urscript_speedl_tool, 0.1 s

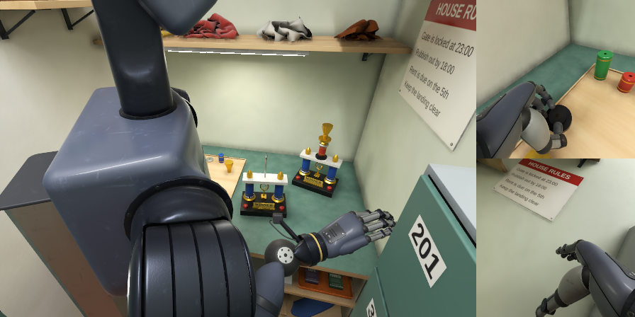R 294 464 379, 81 54 22, 52 -84 14, 96, tips 15 -12 123, 21 106 124, 4 106 125, -13 107 122, -28 104 102. L -422 739 1039, 29 90 32, 74 0 -67, 16, tips 17 -25 107, 17 -67 108, 6 -44 66, -10 -41 59, -21 -40 54. Base. Camera 1602, -1 55 83, 100 1 0

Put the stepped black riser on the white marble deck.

speedl(in_tool([0.000, 0.000, 0.000, 0.00, 0.00, 0.00]), a=5) # right
rq_move(0) # right
set_thumb([0.000, 0.000, 0.000]) # right
set_index([0.000, 0.000, 0.000]) # right
set_middle([0.000, 0.000, 0.000]) # right
set_ring([0.000, 0.000, 0.000]) # right
set_little([0.000, 0.000, 0.000]) # right
speedl(in_tool([0.063, 0.025, -0.103, -0.04, 0.00, 0.07]), a=5) # left
rq_move(221) # left
set_thumb([0.000, 0.000, 0.000]) # left
set_index([0.000, 0.000, 0.000]) # left
set_middle([0.000, 0.000, 0.000]) # left
set_ring([0.000, 0.000, 0.000]) # left
set_little([0.000, 0.000, 0.000]) # left
set_base([0.000, 0.000, 0.00])
